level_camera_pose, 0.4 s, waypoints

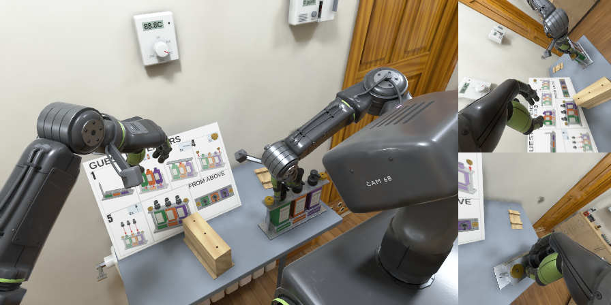R 126 576 603, 0 100 0, 40 0 92, 23, tips 16 28 123, 24 66 125, 7 68 124, -9 40 59, -21 39 53. L -183 357 477, -21 90 38, -68 14 -72, 31, tips 15 -24 124, 24 -70 125, 6 -70 125, -10 -40 66, -21 -39 60. Base. Camera 1625, -2 58 82, 100 4 0
R532644401500600500540500592023t500500500i500500500m500500500r500500500l500500500 L454589369479590538432514428031t500500500i500500500m500500500r500500500l500500500 B500500500

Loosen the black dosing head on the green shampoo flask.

R532644400500600498471502596008t502520494i499490498m499488496r500501499l500501498 L454589369479590537432514428032i499500500l500499499
